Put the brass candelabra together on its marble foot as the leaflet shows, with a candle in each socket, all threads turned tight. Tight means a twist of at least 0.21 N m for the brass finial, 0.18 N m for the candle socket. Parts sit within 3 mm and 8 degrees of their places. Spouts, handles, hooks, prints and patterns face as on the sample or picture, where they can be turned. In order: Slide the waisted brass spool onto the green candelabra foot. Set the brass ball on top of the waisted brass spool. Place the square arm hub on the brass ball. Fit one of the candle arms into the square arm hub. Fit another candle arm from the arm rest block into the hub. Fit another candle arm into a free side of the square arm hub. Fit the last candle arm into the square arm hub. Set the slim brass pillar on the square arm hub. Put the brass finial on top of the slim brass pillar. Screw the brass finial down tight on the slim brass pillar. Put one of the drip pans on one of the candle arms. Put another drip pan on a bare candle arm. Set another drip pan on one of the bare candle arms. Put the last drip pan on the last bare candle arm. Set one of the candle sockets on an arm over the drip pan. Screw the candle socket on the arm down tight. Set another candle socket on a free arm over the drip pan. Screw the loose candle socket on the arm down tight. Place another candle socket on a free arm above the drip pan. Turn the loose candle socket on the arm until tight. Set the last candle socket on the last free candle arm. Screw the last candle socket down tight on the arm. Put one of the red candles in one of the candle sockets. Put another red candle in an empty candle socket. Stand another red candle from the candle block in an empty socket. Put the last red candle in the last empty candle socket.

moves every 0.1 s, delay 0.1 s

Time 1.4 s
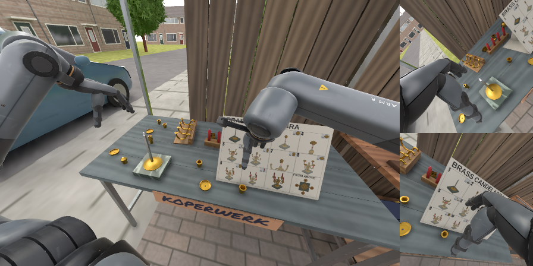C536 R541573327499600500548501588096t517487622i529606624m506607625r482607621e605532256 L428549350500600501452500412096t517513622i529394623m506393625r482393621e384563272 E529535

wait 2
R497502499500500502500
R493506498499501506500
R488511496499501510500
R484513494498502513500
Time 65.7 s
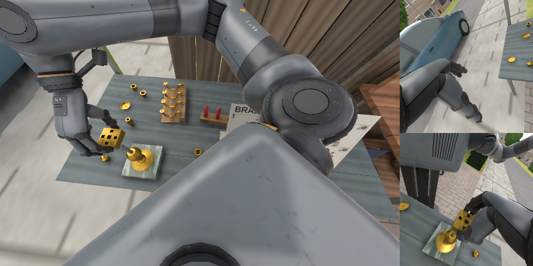C564 R441577285518598498490500401045t517516624i526577625m506577624r487542557e513535344 L357539214499600500563500422096t517513622i529394623m506393625r482393621e413553144 E461564

R500516501
R500513500
R500511500
R500507500
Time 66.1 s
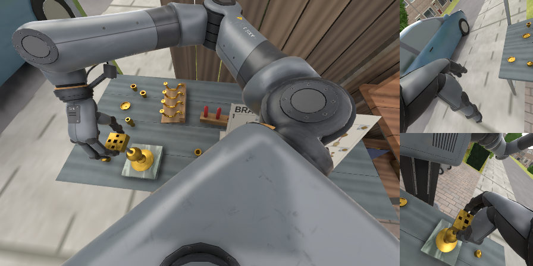C564 R440584285517598497490499401045t517516624i526577625m506577624r487542557e513539344 L357539214499600500563500422096t517513622i529394623m506393625r482393621e413553144 E461564

R500504500t503532491r500501500
hold
hold
hold
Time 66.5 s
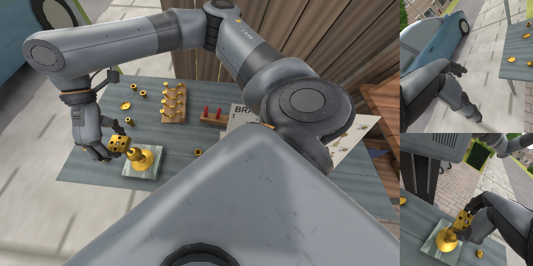C564 R440587285517599497490499401045t517516623i526577625m506577624r486543557e513540344 L357539214499600500563500422096t517513622i529394623m506393625r482393621e413553144 E461564

R501508501e499500499
R501518501e501506500
R500526501e499510499
R500527501500499500500e499511499
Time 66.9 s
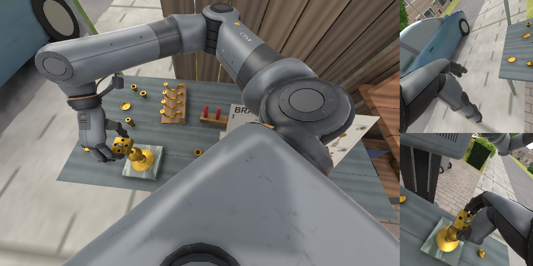C564 R440593285517599497490499401045t517516623i526577625m506577624r486543557e513542344 L357539214499600500563500422096t517513622i529394623m506393625r482393621e413553144 E461564

R500524501
R501520500
R501514501
R500509501
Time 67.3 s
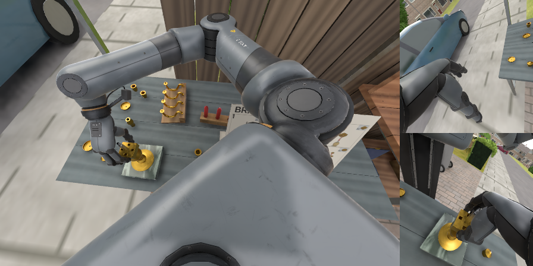C564 R440602285517599497491499400045t517516623i526577625m506577624r486543557e513546344 L357539214499600500563500422096t517513622i529394623m506393625r482393621e413553144 E461564

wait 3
R501502501t501517498i499491499m500491498
Rt500499500i500499500m500499500
Ri500501500m500501500
R500502501t500499500i500502500m500502500
